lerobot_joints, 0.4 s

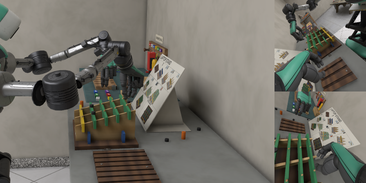R joints 106 37 -75 88 88 -68 5, 618 -62 162, 0 2 -100, 70 71 2, 22, tips 14 28 124, 24 66 126, 6 65 125, -10 40 66, -21 39 60. L joints 91 44 -49 66 104 -104 -69, 586 255 140, 0 0 -100, 9 100 0, 18, tips 15 -31 124, 23 -64 126, 6 -63 125, -10 -40 66, -22 -39 59. Torso joints 148. Base. Camera 227 -1507 531, 28 93 -23, 96 -28 3
{"right_j1.pos": 106.2, "right_j2.pos": 37.4, "right_j3.pos": -74.9, "right_j4.pos": 87.7, "right_j5.pos": 87.9, "right_j6.pos": -68.2, "right_j7.pos": 5.5, "right_grip.pos": 23, "right_thumb_x.pos": 14.5, "right_thumb_y.pos": 28.3, "right_thumb_z.pos": 124.4, "right_index_x.pos": 23.8, "right_index_y.pos": 65.6, "right_index_z.pos": 125.7, "right_middle_x.pos": 5.8, "right_middle_y.pos": 65.4, "right_middle_z.pos": 125.1, "right_ring_x.pos": -9.8, "right_ring_y.pos": 40.3, "right_ring_z.pos": 65.8, "right_little_x.pos": -21.1, "right_little_y.pos": 39.0, "right_little_z.pos": 59.6, "left_j1.pos": 91.2, "left_j2.pos": 43.6, "left_j3.pos": -49.4, "left_j4.pos": 66.1, "left_j5.pos": 104.4, "left_j6.pos": -103.5, "left_j7.pos": -68.6, "left_grip.pos": 19, "left_thumb_x.pos": 15.2, "left_thumb_y.pos": -30.6, "left_thumb_z.pos": 124.3, "left_index_x.pos": 23.3, "left_index_y.pos": -63.7, "left_index_z.pos": 125.7, "left_middle_x.pos": 6.2, "left_middle_y.pos": -63.4, "left_middle_z.pos": 125.4, "left_ring_x.pos": -9.9, "left_ring_y.pos": -40.3, "left_ring_z.pos": 65.9, "left_little_x.pos": -21.6, "left_little_y.pos": -39.2, "left_little_z.pos": 59.4, "t1.pos": 148.0, "forward.pos": 0.0, "left.pos": 0.0, "turn_left.pos": 0.0}

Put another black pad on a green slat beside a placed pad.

{"right_j1.pos": 102.2, "right_j2.pos": 33.5, "right_j3.pos": -78.2, "right_j4.pos": 71.7, "right_j5.pos": 77.5, "right_j6.pos": -62.5, "right_j7.pos": 12.1, "right_grip.pos": 23, "right_thumb_x.pos": 14.6, "right_thumb_y.pos": 28.3, "right_thumb_z.pos": 124.4, "right_index_x.pos": 24.0, "right_index_y.pos": 66.3, "right_index_z.pos": 125.3, "right_middle_x.pos": 5.8, "right_middle_y.pos": 64.7, "right_middle_z.pos": 125.1, "right_ring_x.pos": -9.8, "right_ring_y.pos": 40.0, "right_ring_z.pos": 65.2, "right_little_x.pos": -20.9, "right_little_y.pos": 38.9, "right_little_z.pos": 59.6, "left_j1.pos": 91.2, "left_j2.pos": 43.5, "left_j3.pos": -49.4, "left_j4.pos": 66.1, "left_j5.pos": 104.4, "left_j6.pos": -103.5, "left_j7.pos": -68.6, "left_grip.pos": 19, "left_thumb_x.pos": 15.4, "left_thumb_y.pos": -30.3, "left_thumb_z.pos": 124.3, "left_index_x.pos": 23.4, "left_index_y.pos": -63.5, "left_index_z.pos": 124.8, "left_middle_x.pos": 6.2, "left_middle_y.pos": -62.7, "left_middle_z.pos": 124.7, "left_ring_x.pos": -10.0, "left_ring_y.pos": -40.1, "left_ring_z.pos": 65.5, "left_little_x.pos": -21.6, "left_little_y.pos": -39.5, "left_little_z.pos": 58.9, "t1.pos": 148.1, "forward.pos": 0.0, "left.pos": 0.0, "turn_left.pos": 0.0}
